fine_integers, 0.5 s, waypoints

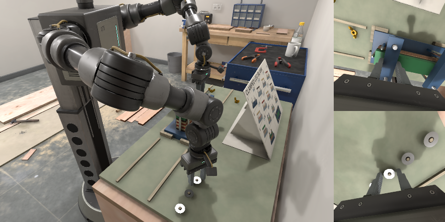R 532 -397 38, 0 0 -100, -82 -58 0, 40. L 538 25 150, 0 0 -100, -41 -91 0, 34. Base. Camera 498 -843 600, -12 83 -54, 99 13 -2
53200,-39697,3789,-27895,14445,33,3960,53758,2518,15000,-30692,6591,-19,3360,0,0,0

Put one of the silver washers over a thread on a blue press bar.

53162,-39649,3798,-27864,14504,34,0,53775,2500,14983,-30698,6569,-21,4860,1,0,0
